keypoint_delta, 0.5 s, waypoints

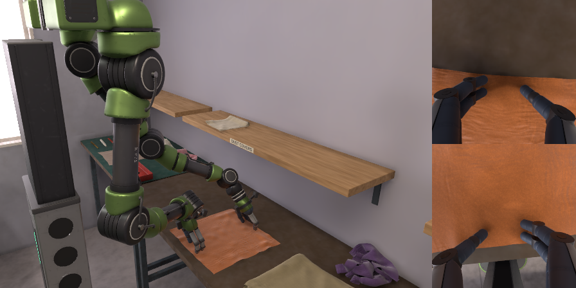R -83 808 1123, 20 98 8, 55 -5 -83, 55, tips 0 -36 145, 12 35 147, -12 35 147. L 147 807 1273, 27 93 26, 55 7 -83, 55, tips 0 36 145, 12 -35 147, -12 -36 146. Base. Camera 1607, 0 33 94, 100 0 0

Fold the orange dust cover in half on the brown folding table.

R500502500507501490494501508t500508500i500492500m500492500 L500503500494499509505500492t500492500i500508500m500508500 B500500500
